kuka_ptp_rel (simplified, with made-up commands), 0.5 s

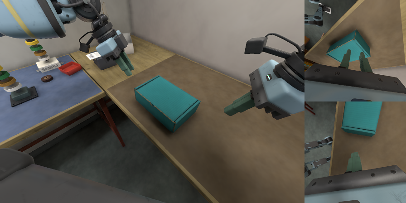R joints 147 51 -94 121 -67 75 -8, 438 -145 162, 7 33 -94, 98 -21 0, 0. L joints 147 45 -106 91 -55 72 -42, 563 184 159, 4 -43 -90, 99 11 -1, 27. Torso joints 319. Base. Head 13 48. Camera 218 17 397, 65 15 -75, 22 -98 0

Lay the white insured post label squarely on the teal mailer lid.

R: PTP_REL {A1 -0.06, A2 -0.04, A3 -0.05, A4 -0.02, A5 -0.05, A6 -0.05, A7 -0.01}
L: PTP_REL {A1 3.60, A2 11.43, A3 -6.39, A4 4.36, A5 -9.55, A6 -12.87, A7 34.93}
